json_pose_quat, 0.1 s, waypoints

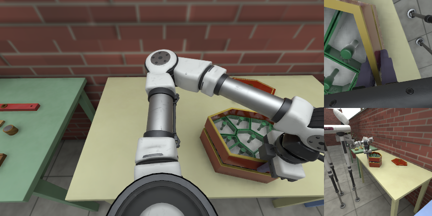R 400 -304 122, 4 -2 -100, -97 22 -4, 10. Base. Head 0 50. Camera 248 0 576, 64 0 -76, 0 -100 0
{"arm": {"position": [0.400, -0.304, 0.122], "rotation": [0.010, -0.625, 0.780, -0.021], "gripper": 0.010}, "base": [0.000, 0.000, 0.000], "head": [0.001, 0.869]}

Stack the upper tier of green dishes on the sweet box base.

{"arm": {"position": [0.399, -0.304, 0.119], "rotation": [0.025, -0.624, 0.780, -0.033], "gripper": 0.000}, "base": [0.001, 0.000, 0.000], "head": [-0.015, 0.869]}
